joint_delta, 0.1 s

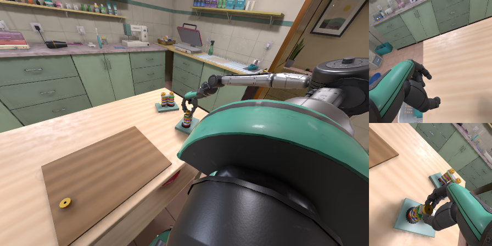R joints 68 126 -81 109 113 -34 -18, 316 -594 924, -1 0 -100, 99 -12 -1, 19, tips 15 30 124, 24 64 126, 6 64 125, -10 41 57, -22 42 51. L joints 83 76 -67 106 81 -60 35, 549 303 1000, 0 -26 -97, -100 0 0, 31, tips 15 -15 124, 15 -79 125, 6 -44 74, -10 -40 66, -21 -39 60. Torso joints 233. Base. Head -61 36. Camera 102 -76 1295, 31 -71 -63, -87 -49 12

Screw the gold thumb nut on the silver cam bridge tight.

R372531560555352582808485t501509498i499493498m500495499r500500500l500500500 L501500501501500499501501m500500500r500500500l500500500 B500500500 E501500
